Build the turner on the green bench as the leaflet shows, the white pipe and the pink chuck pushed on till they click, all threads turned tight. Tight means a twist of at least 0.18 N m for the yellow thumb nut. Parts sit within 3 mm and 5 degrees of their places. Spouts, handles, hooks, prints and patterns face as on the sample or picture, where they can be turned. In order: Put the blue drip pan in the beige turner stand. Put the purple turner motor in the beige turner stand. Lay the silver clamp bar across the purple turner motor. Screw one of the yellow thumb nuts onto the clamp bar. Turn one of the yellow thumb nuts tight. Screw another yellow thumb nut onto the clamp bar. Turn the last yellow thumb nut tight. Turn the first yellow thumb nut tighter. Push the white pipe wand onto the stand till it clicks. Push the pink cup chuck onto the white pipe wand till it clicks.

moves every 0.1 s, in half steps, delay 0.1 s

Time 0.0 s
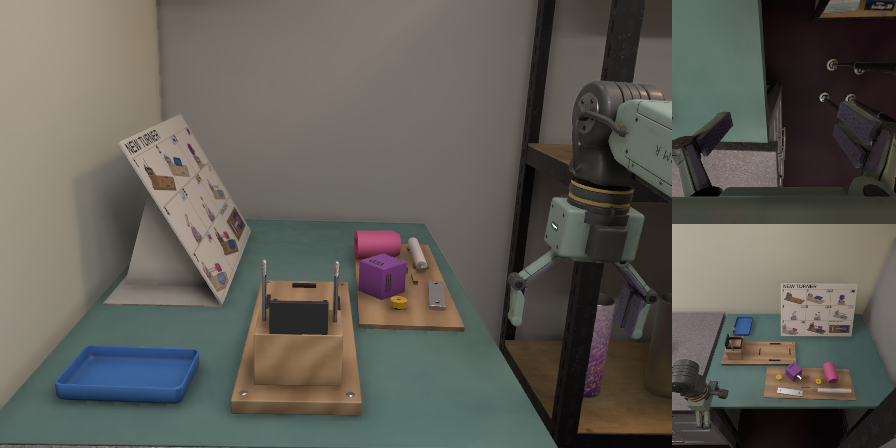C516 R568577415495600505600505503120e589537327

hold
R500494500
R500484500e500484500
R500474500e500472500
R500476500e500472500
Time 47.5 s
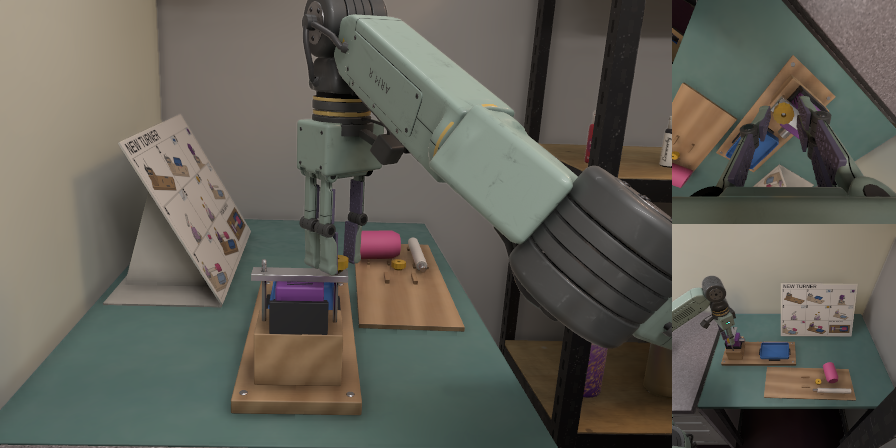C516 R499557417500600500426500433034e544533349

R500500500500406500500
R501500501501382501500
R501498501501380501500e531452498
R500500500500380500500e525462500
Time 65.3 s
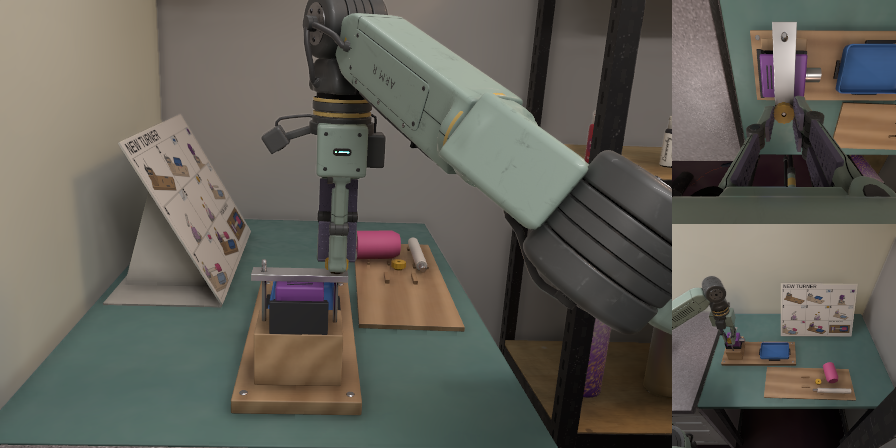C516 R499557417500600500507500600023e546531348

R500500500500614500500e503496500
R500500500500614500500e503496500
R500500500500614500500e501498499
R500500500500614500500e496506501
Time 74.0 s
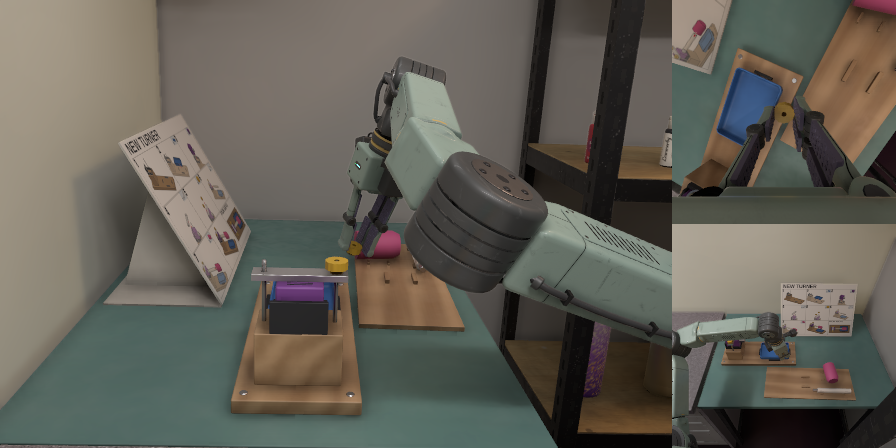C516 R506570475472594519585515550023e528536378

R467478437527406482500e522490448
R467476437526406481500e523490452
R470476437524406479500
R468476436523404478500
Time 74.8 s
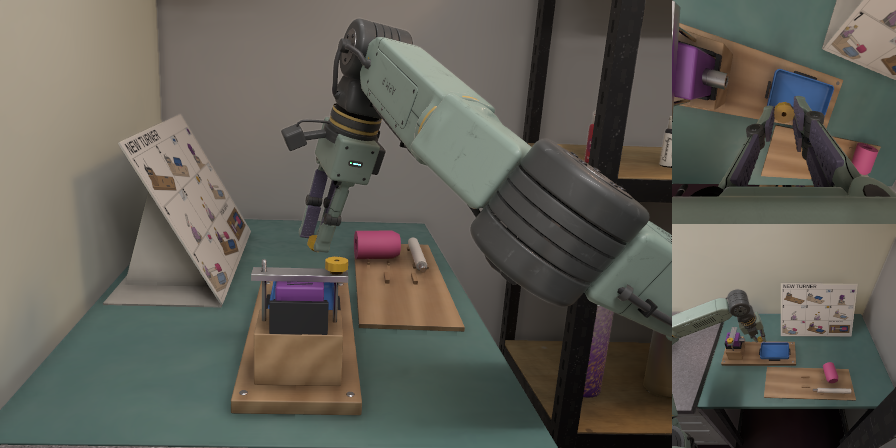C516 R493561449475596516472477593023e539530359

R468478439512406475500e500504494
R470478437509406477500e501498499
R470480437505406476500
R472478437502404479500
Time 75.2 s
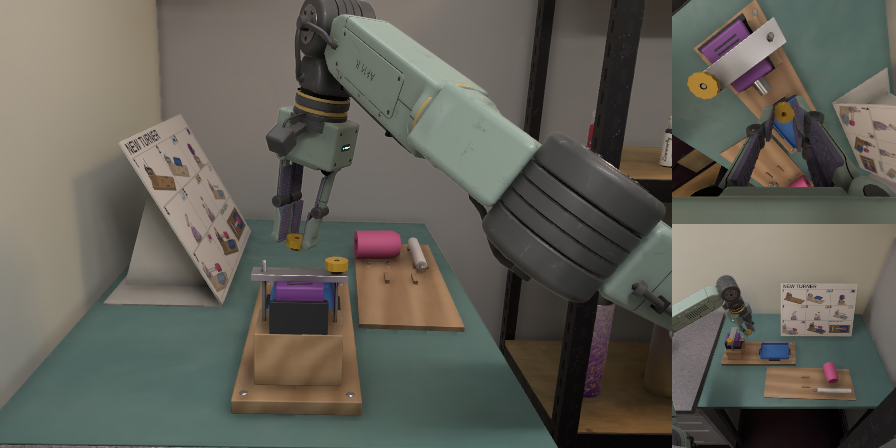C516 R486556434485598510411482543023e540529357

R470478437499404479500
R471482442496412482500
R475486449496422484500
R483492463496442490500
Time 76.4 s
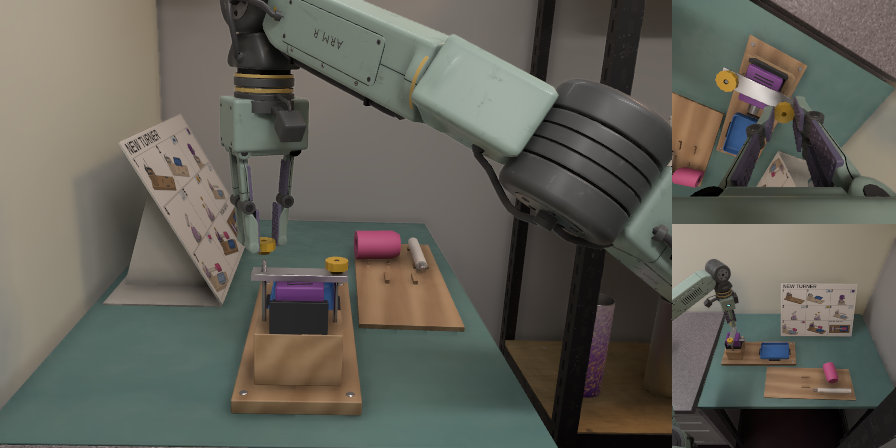C516 R478551417500600500411500454023e543520361

R500512500
R500514500
R500514500
R500516500e494514494
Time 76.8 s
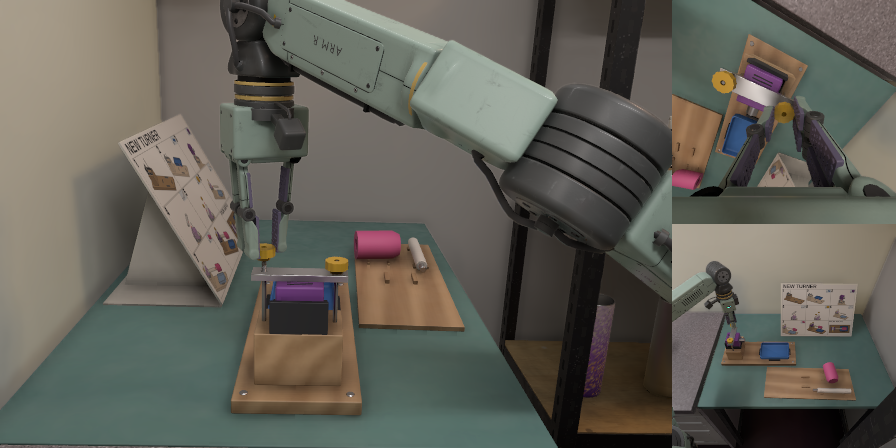C516 R478553417500600500411500454023e543521361

R500516500
R500510500
hold
hold
R500504500500550500500
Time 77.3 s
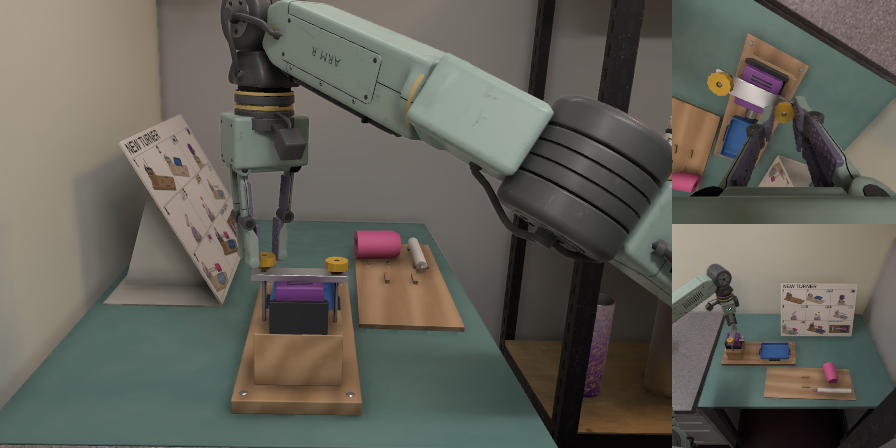C516 R478556417500600500411500454023e543523360

R500504500500600500500
R500504500500620500500
R500504500500624500500
R499504501500622500500
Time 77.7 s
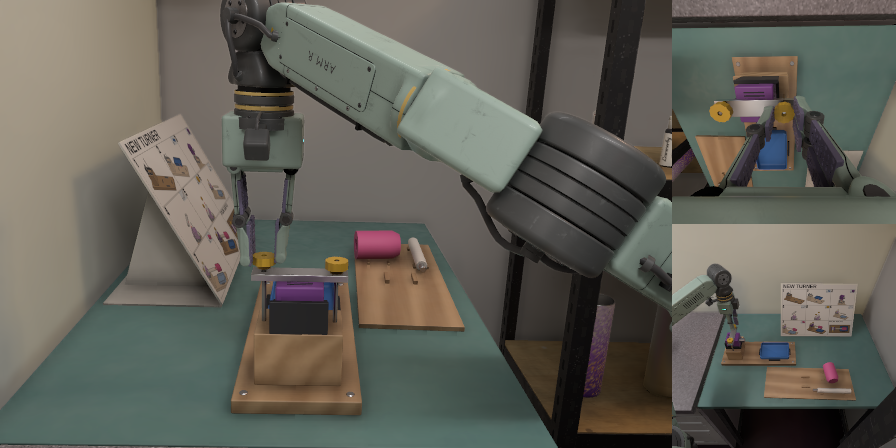C516 R478556417500600500400500510023e541526359

R499504501500624500500
R500504500501624501500
R500504500501622501500e494510497
R499504501501624501500
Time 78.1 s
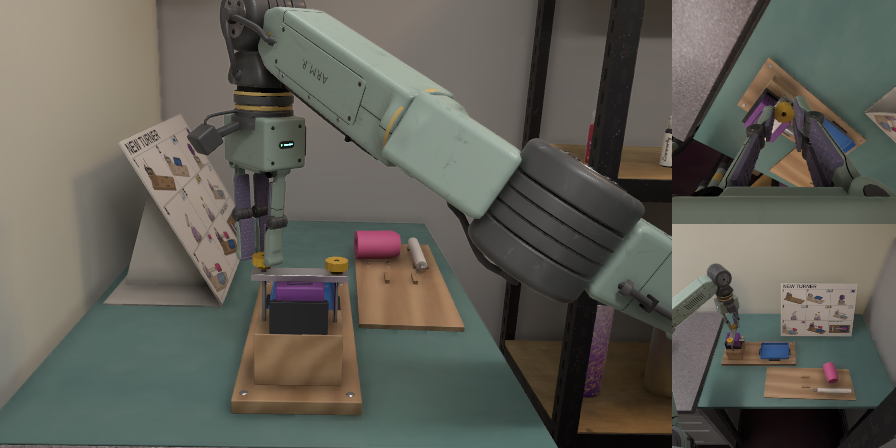C516 R478556417500600500444500583023e538531359

R499504501501622501500e499504499
R499504501501624501500e503496497
R499504501501622501500
R499504501501624501500e497508497
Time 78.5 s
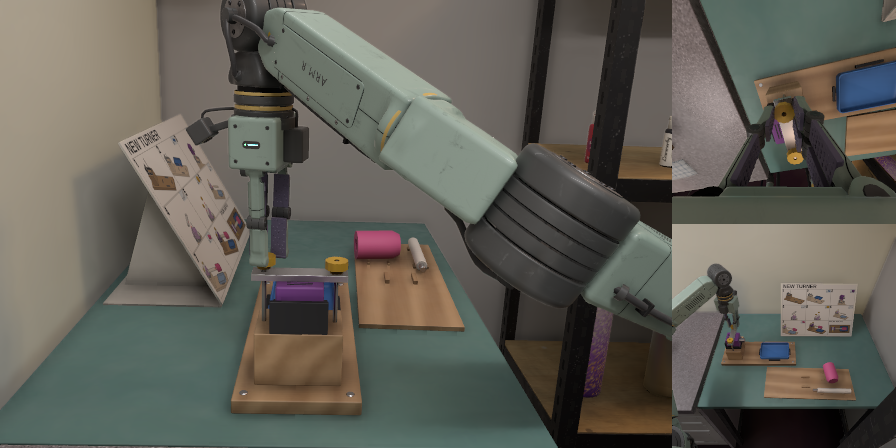C516 R478556417500600500530500595023e538531360

R499504501501624499500e501500499
R499504501501622499500
R500504500501622499500e503498497
R500504500500622500500
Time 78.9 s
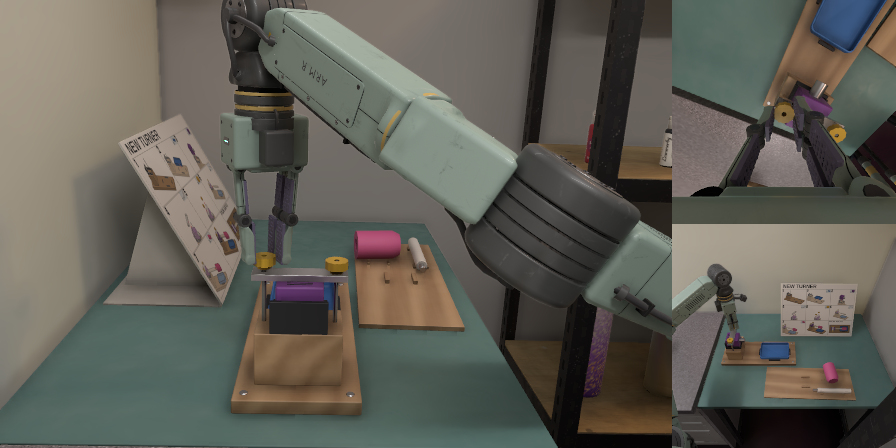C516 R478556417500600500589500546023e537532359

R500504500500624500500
R499504501501624499500e501500499
R500504500500622500500
R500504500500622500500e501498499
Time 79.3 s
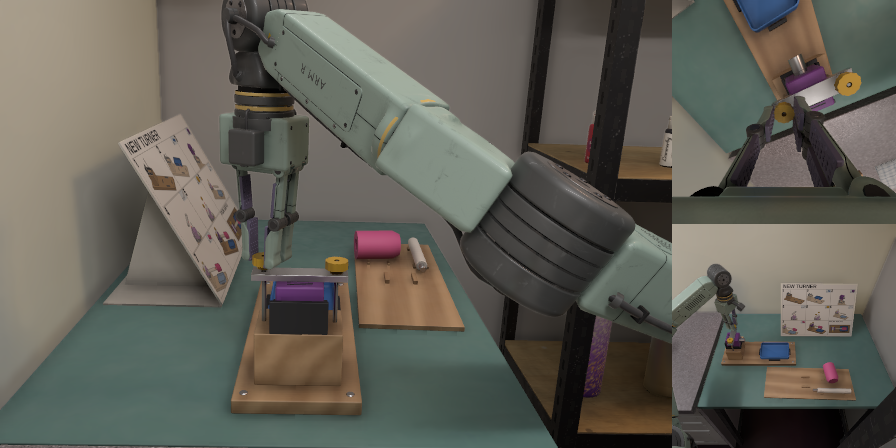C516 R478556417500600500591500459023e537532359

R500504500500624500500e503494500
R500504500500622500500
R500504500500624500500e494510500
R500504500500624500500e500498500
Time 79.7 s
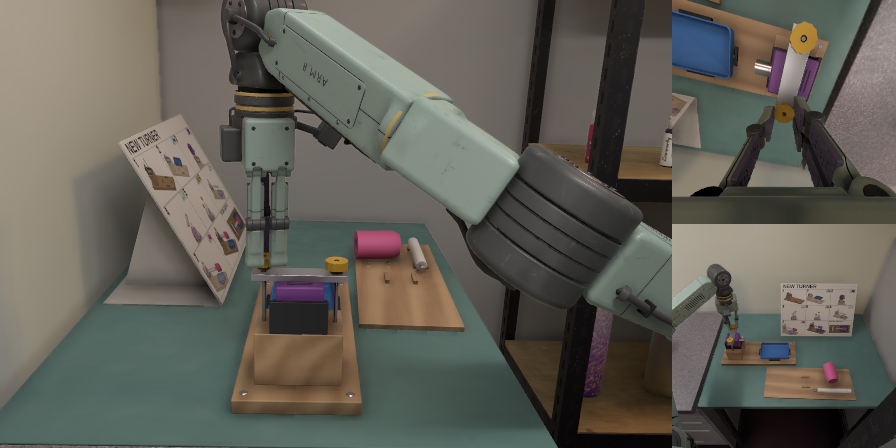C516 R478556417500600500515500401023e538532359

R500504500500614500500
R500504500500574500500
R500504500500530500500
hold
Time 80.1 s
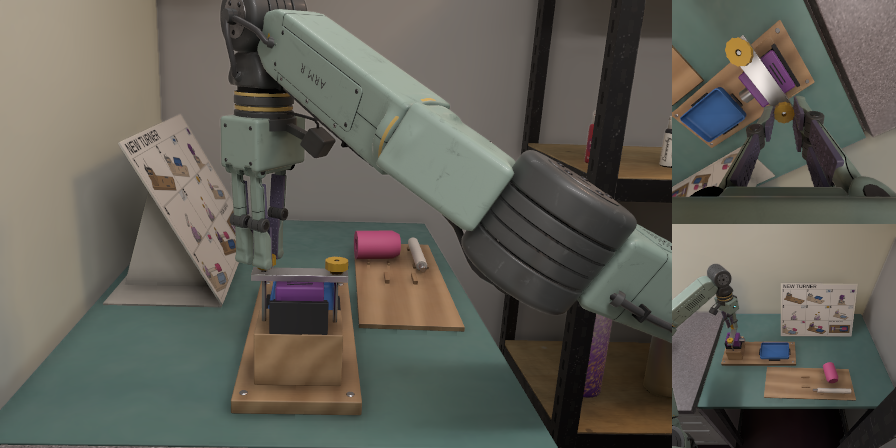C516 R478556417500600500446500416023e537533359

hold
R500504500500500500511
hold
hold
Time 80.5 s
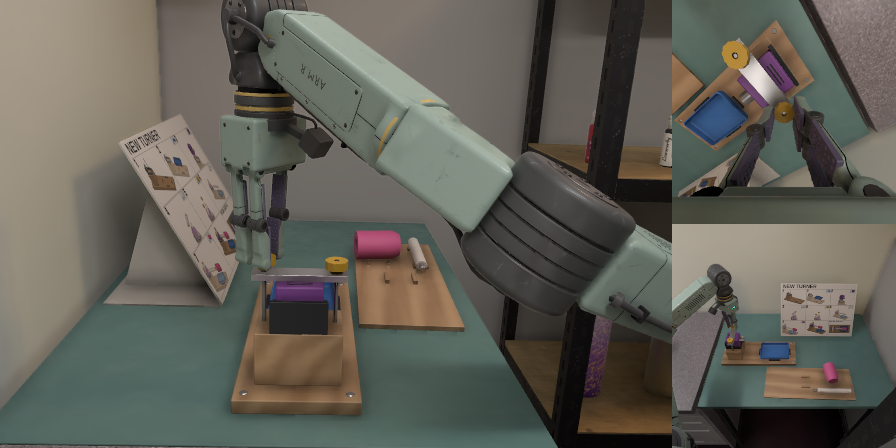C516 R478556417500600500441500419023e537533359

hold
R500500500500492500500
R500500500500450500500
R500500500500404500500
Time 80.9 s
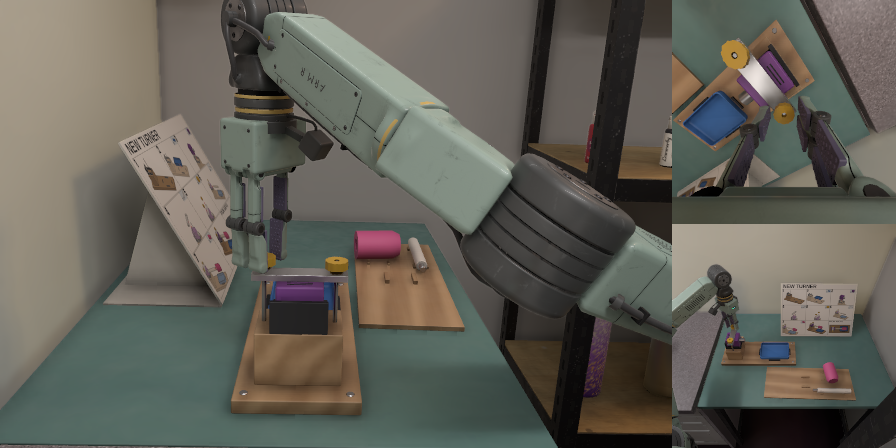C516 R478556417500600500443500418034e537533359

R500498500500382500500
R500498500500378500500
R499498499500378500500
R499500499500378500500e517470500
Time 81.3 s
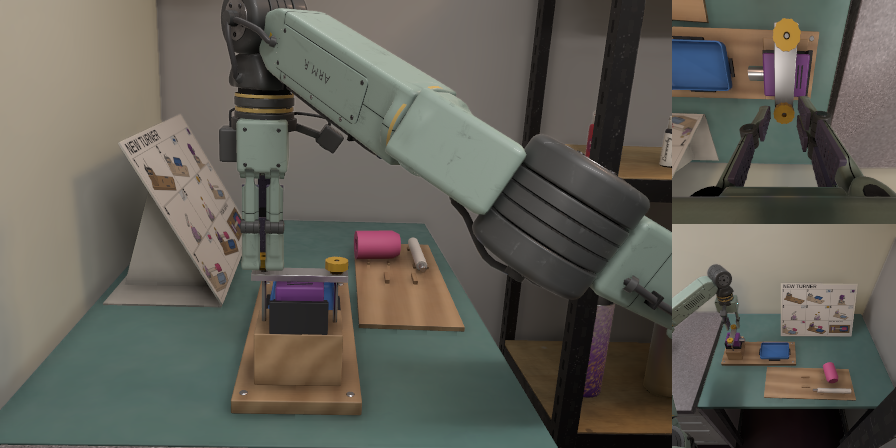C516 R478556417500600500517500401034e539529359

R500500500501376499500
R501500501500376500500
R500500500500380500500e506492500
R500500500500376500500e501500499
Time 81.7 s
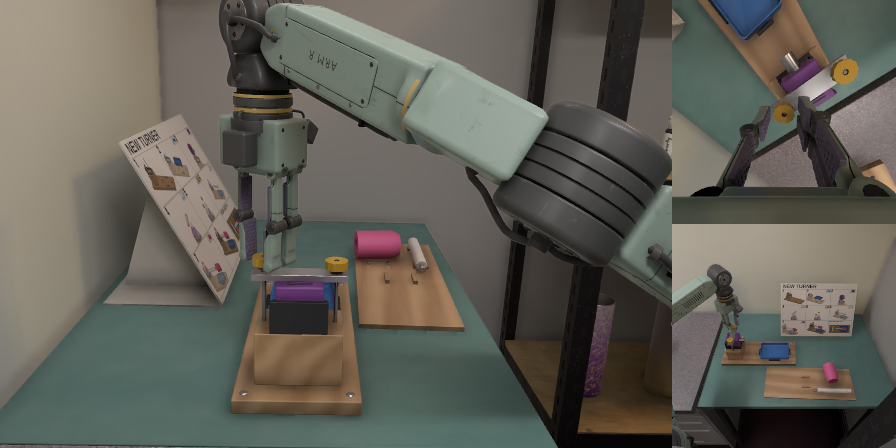C516 R478556417500600500588500452034e543523360

R500500500500376500500e499504499
R500500500500380500500
R500500500500378500500e501500499
R500498500500378500500
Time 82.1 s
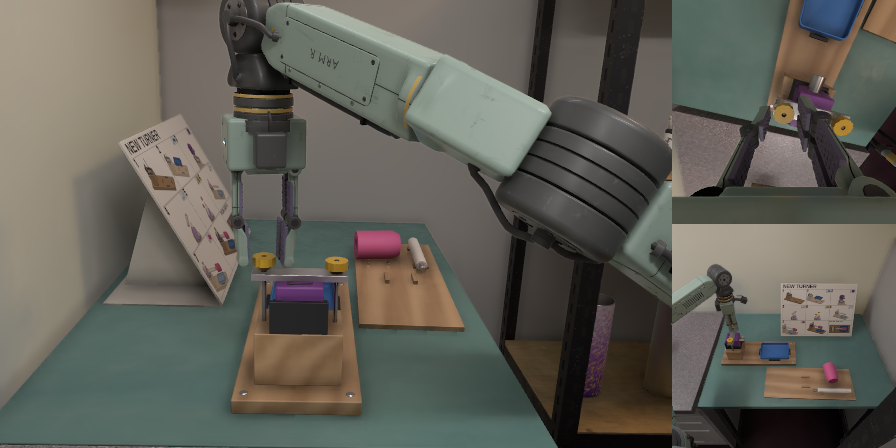C516 R478556417500600500592500539034e543522360

R500500500500376500500e497504500
R500500500500380500500
R500502500500378500500e496506499
R500498500500376500500
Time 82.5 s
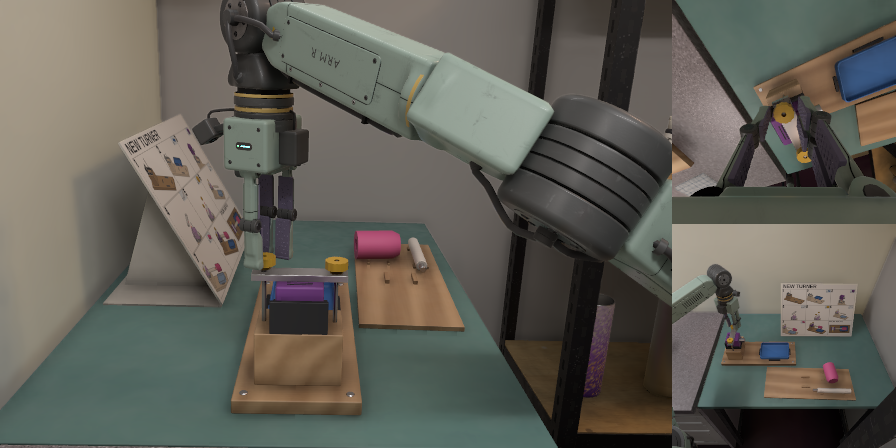C516 R478556417500600500527500596034e543522360

R500500500500376500500e496506499
R500500500500376500500
R500502500500378500500e497506500
R500498500500376500500
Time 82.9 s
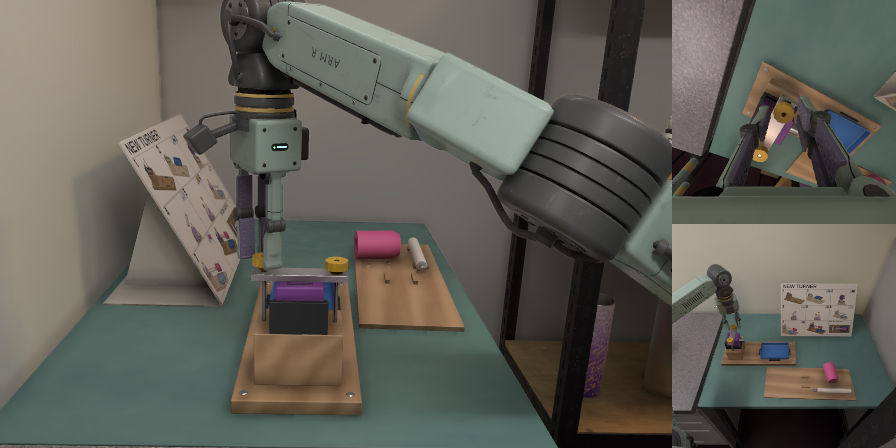C516 R478556417500600500442500581034e543522360

R500500500501378499500e497506500
R500498500500378500500
R500502500500380500500e508486503
R500498500500386500477
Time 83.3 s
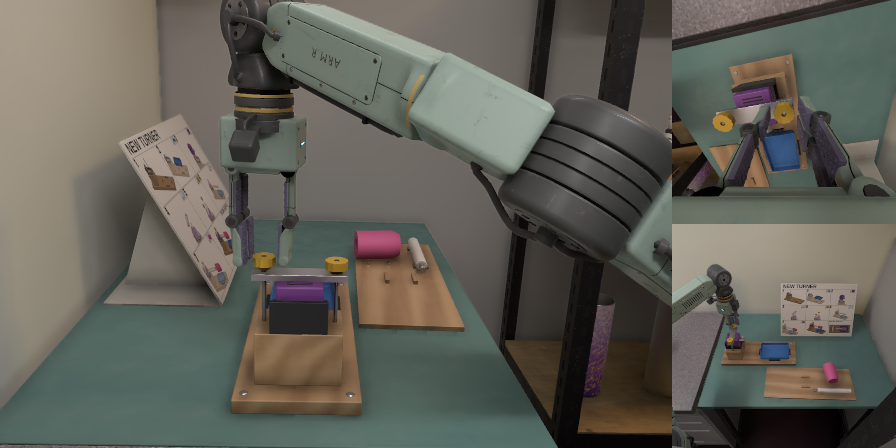C516 R478556417500600501401500515034e543522360

R500500500501426499500
hold
R500500500500496500500
hold
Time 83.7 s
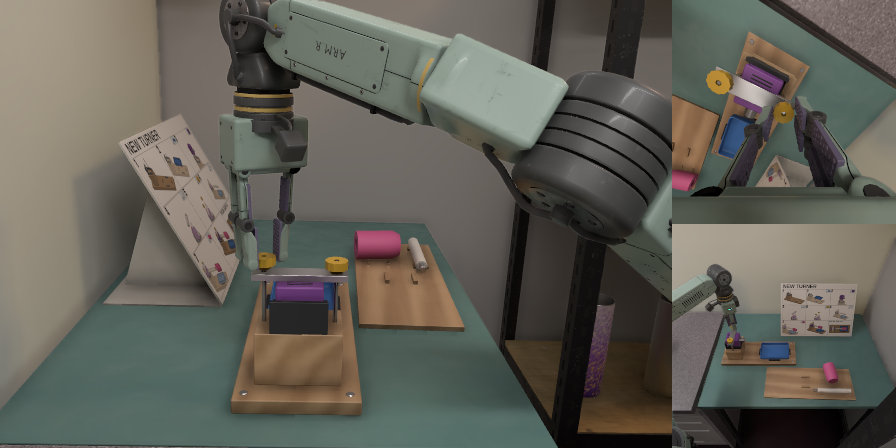C516 R478556417500600501412500452027e545518361

hold
hold
hold
hold
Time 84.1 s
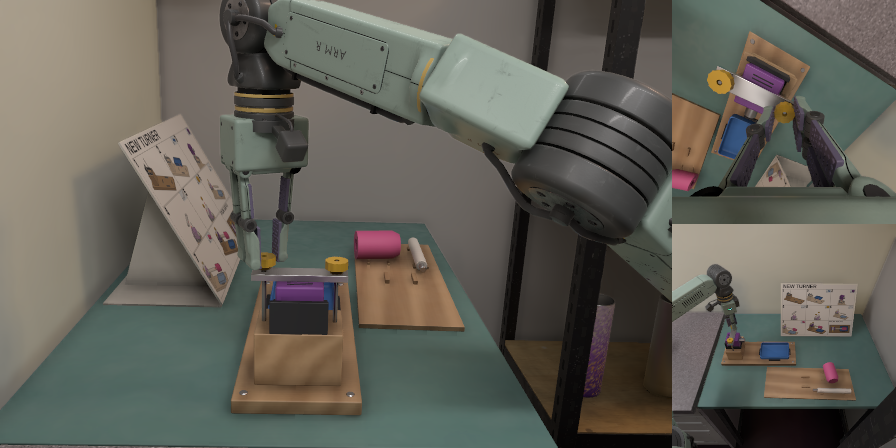C516 R478556417500600501413501451023e545518361

hold
R499500499499550501500
R499500499499600501500
R499500499499620501500
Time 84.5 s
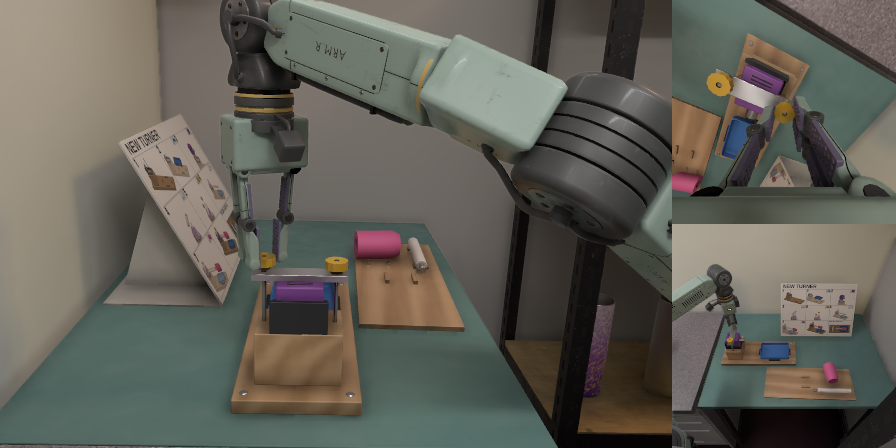C516 R478556417500600500407501464023e545519360

R499500499501622501500
R499500499501622501500
R497500500500622503500
R497500500500622503500
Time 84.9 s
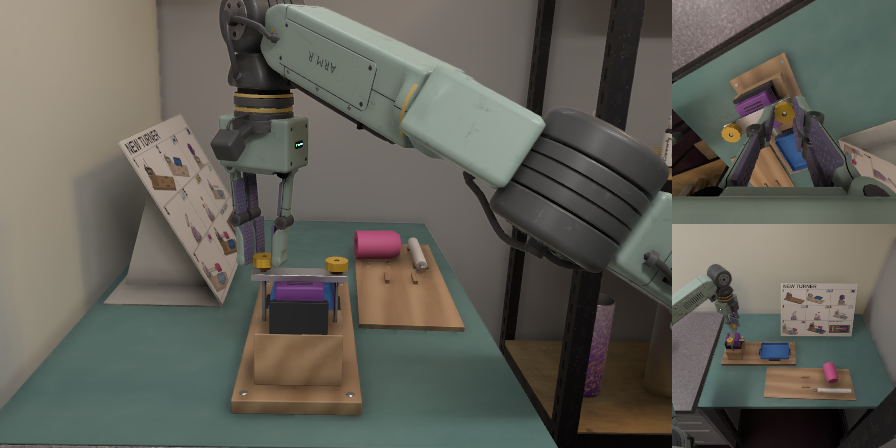C516 R478556417501600500413500549023e541525359

R497500500501620501500
R497500500501622501500
R497500500501626501500
R499500501501624501500e496508499
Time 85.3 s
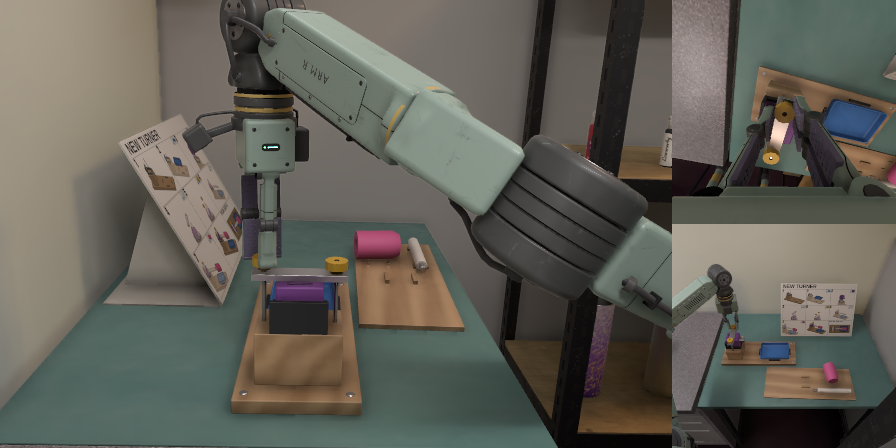C516 R478556416501600500482500598023e538530359

R499500501501622501500
R499500501501620501500e503498497
R499500501503622500500e503498497
R499500501503622500500
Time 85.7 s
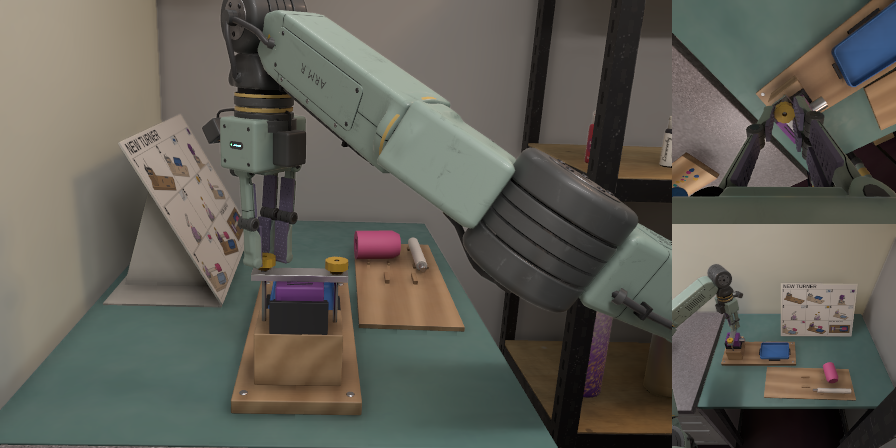C516 R478556416500600499566500575023e538532359

R499500501501622499500e501500499
R500500503501624499500
R501500501501624499500e499504499
R501500501501624499500e503496500
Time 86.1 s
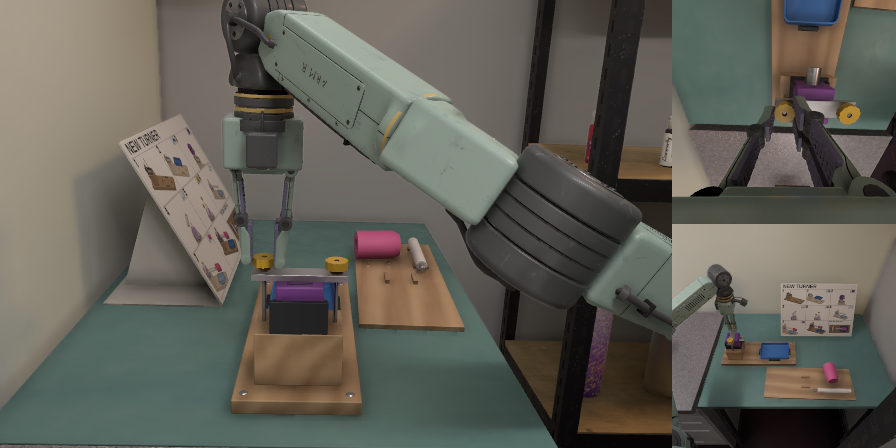C516 R478556416500600500600500496023e538532359

R500500500501620499500
R500500500500622500500e500500500
R500500500500622500500e500496500
R500500500500622500500
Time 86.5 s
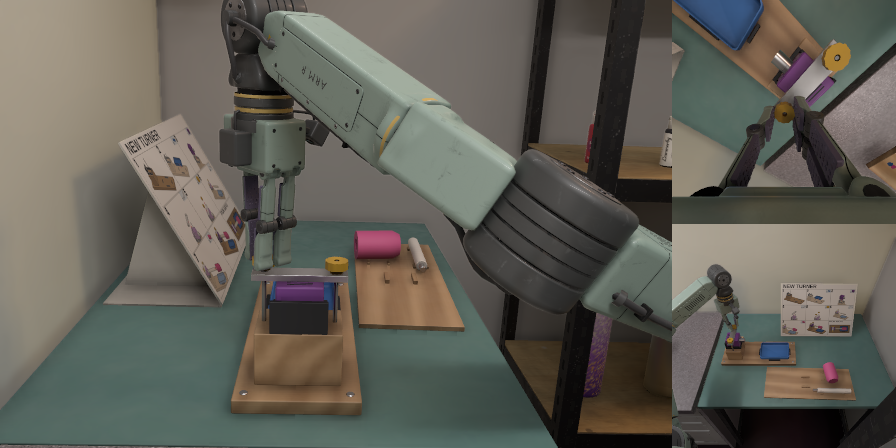C516 R478556417499600500558501419023e538532359

R500500500500624500500e501498501
R501500499500620500500
R501500499500612500500
R499500499500574500500
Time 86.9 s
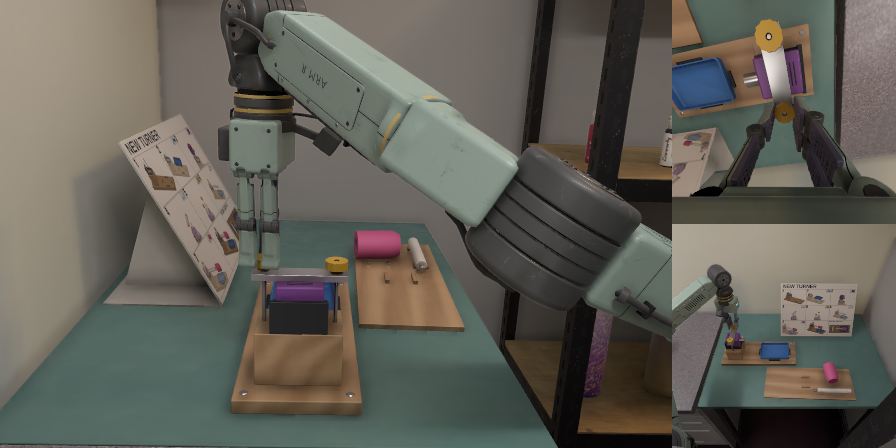C516 R478556417500600501474501404023e538532359

hold
R499500499499504501500
hold
R499500499500498500511
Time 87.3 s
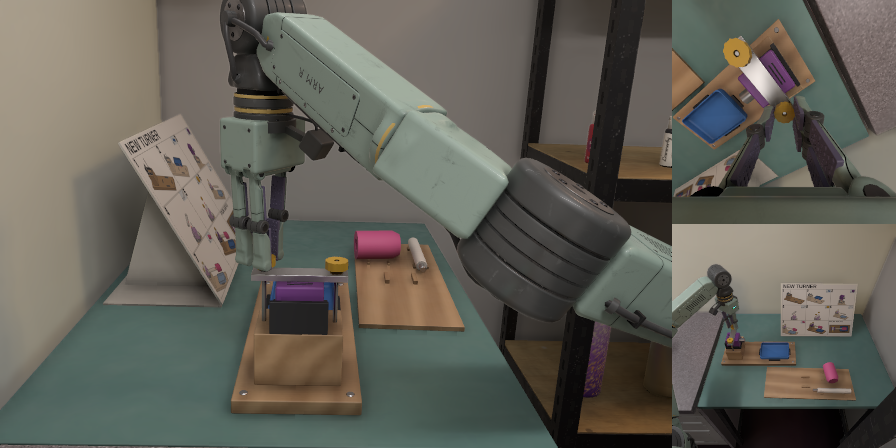C516 R478556417500600501444501417023e536534359

hold
hold
hold
R501500501499492501500e504490499
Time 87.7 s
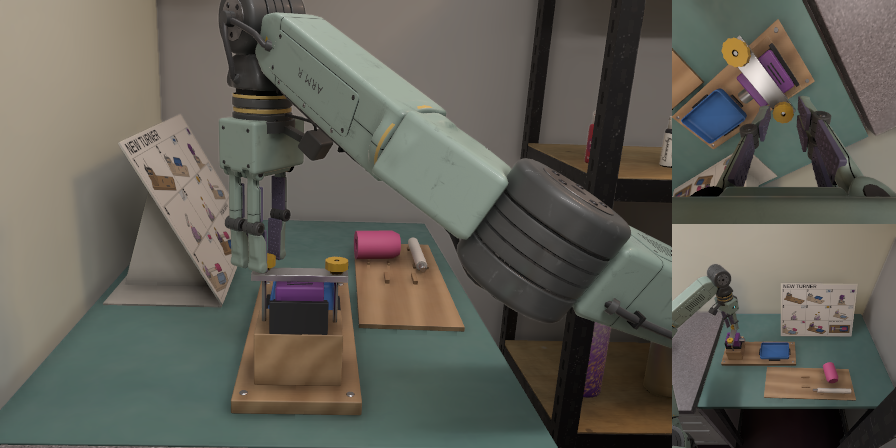C516 R478556416500600501444501417034e536534359

R500500500500450500500
R501500499500406500500
R500500500500384500500
R500500500500380500500
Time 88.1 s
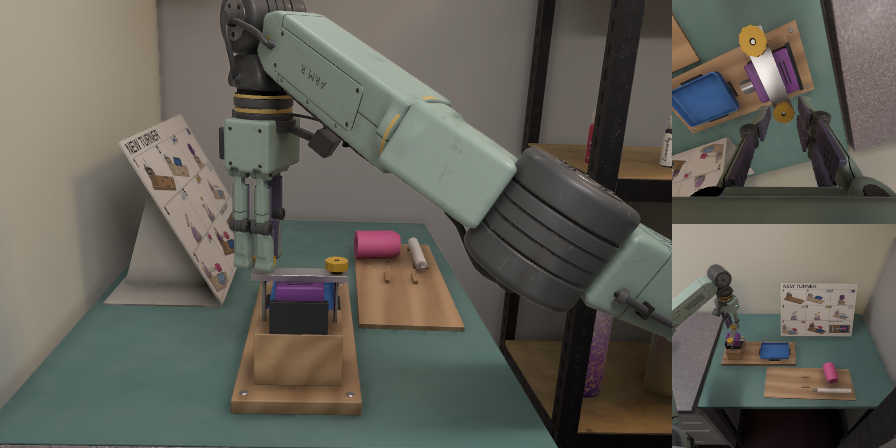C516 R478556417500600500477500403034e538531359

R500498500500380500500
R500500500500380500500
R500500500501380499500
R500498500501378499500
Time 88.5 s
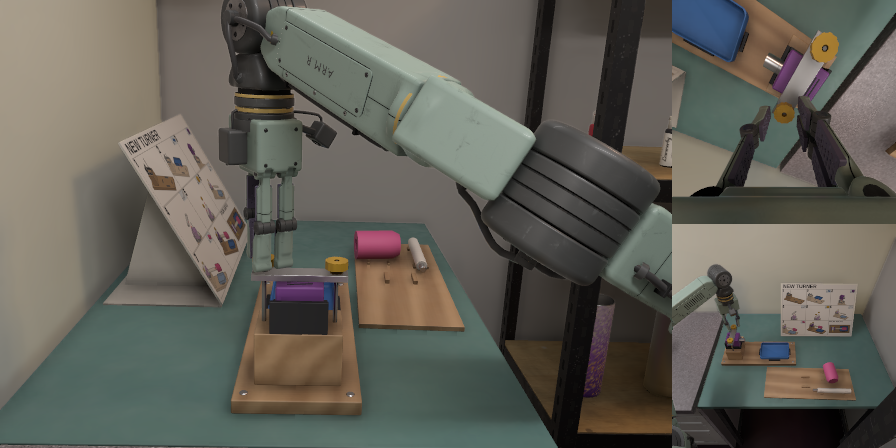C516 R478556417500600500551500414034e541526359

R500498500500376500500e510484502
R500500500500380500500
R499502499500378500500e500502497
R500500500500378500500
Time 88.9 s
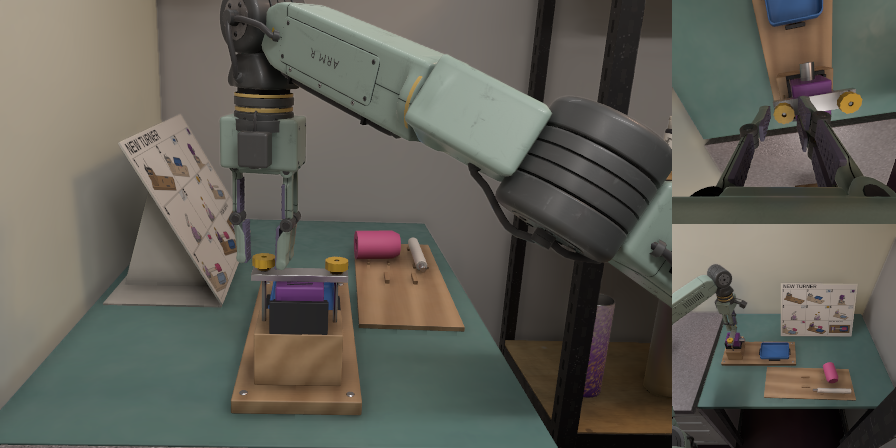C516 R478556417500600500599500486034e543522360

R500500500500376500500e497506500
R500498500500378500500
R500500500500382500500e499502499
R500498500500380500500e500498500
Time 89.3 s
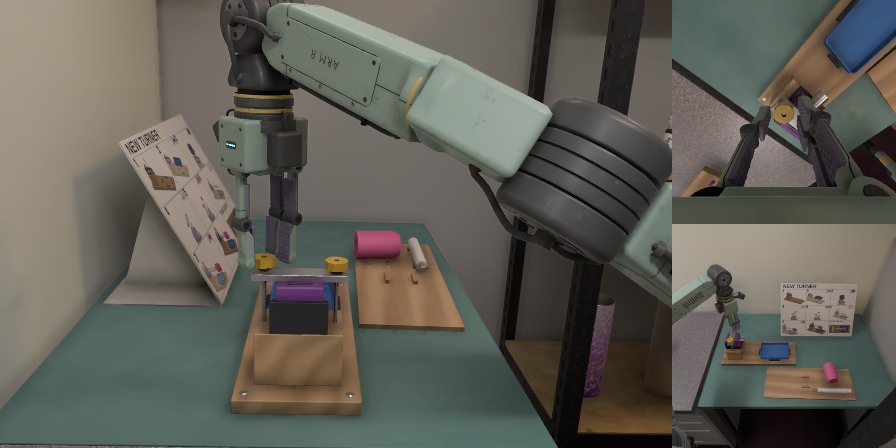C516 R478556417500600500565500576034e543522360

R500500500500378500500e499504499
R500500500500378500500e501498501
R500500500500378500500e499502499
R500500500500376500500e500498500
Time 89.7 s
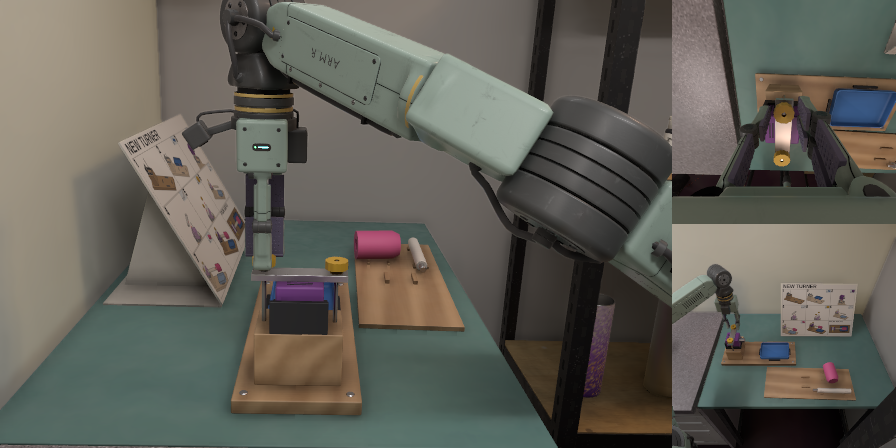C516 R478556417500600500482500598034e543522360

R500500500500380500500e497504500
R500500500500378500500
R500500500501378499500e500502500
R500498500501378499500e500502500
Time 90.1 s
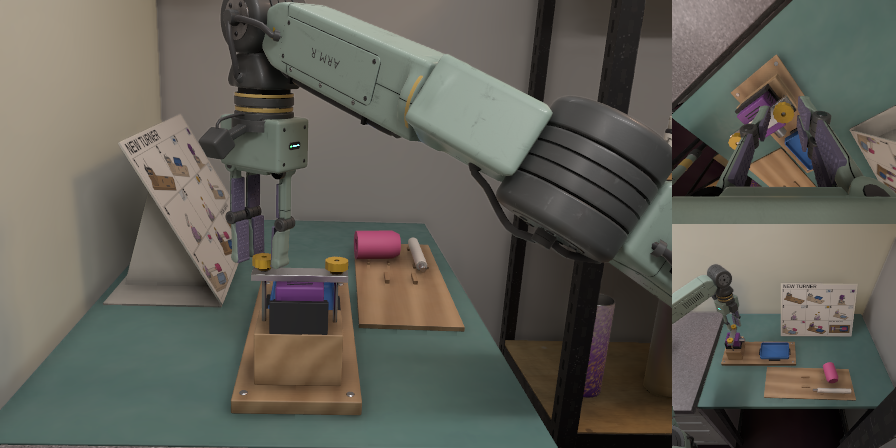C516 R478556417500600500412500547034e543522360

R500500500500378500500
R500500500500386500477
R501500499500426500500
R500500500500474500500
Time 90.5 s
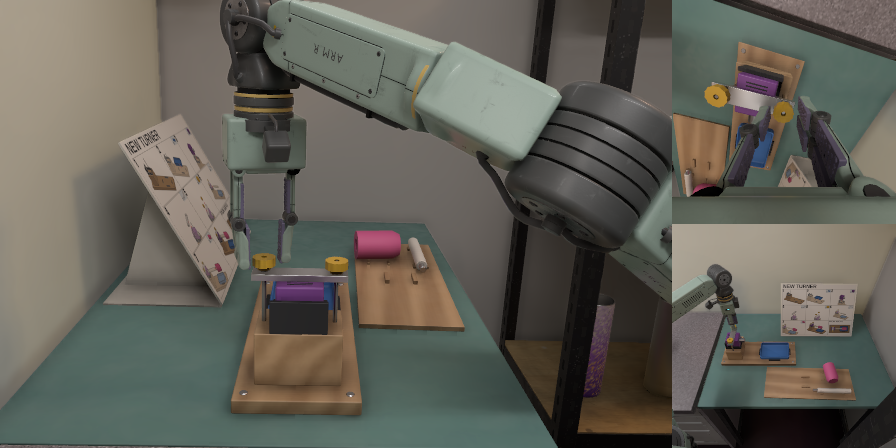C516 R478556417500600500404500471034e545519360

hold
hold
hold
hold
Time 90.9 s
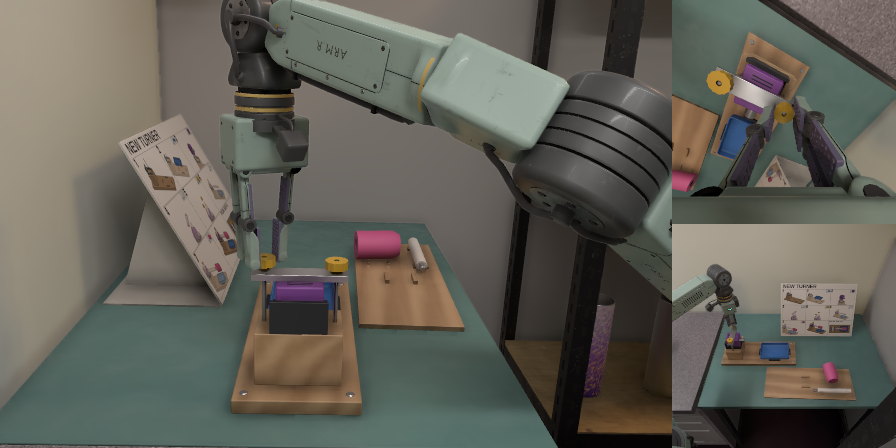C516 R478556417500600500413500451024e545518360

hold
hold
hold
R499500501500550500500
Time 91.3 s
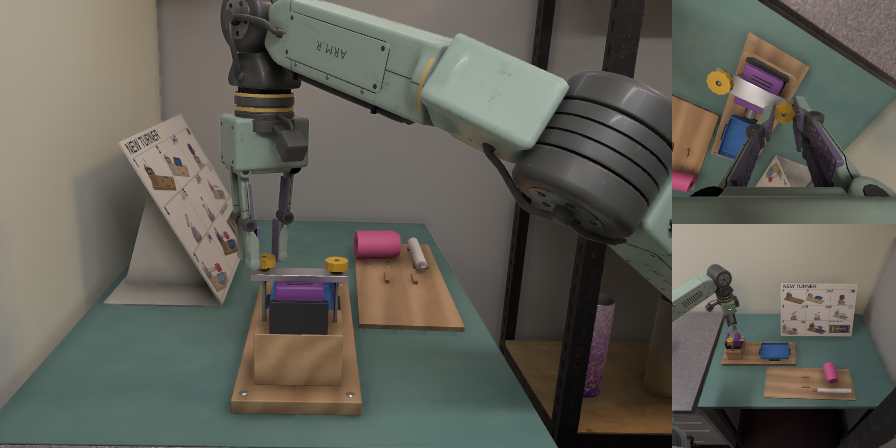C516 R478556417500600500413500452023e545518361

R499500501500600500500
R499500501500622500500e479536493
R500500500500622500500
R500500500500624500500
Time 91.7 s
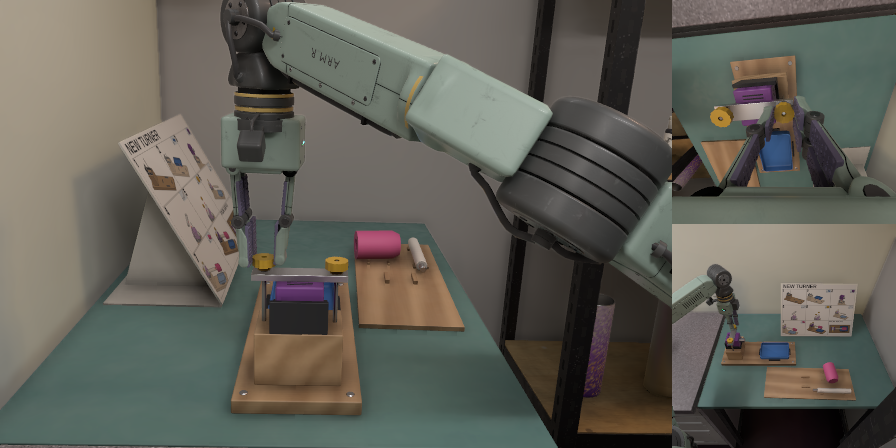C516 R478556417500600500402500517023e543523360

R500500500500622500500
R500500500500622500500
R500500500500622500500
R500500500500622500500
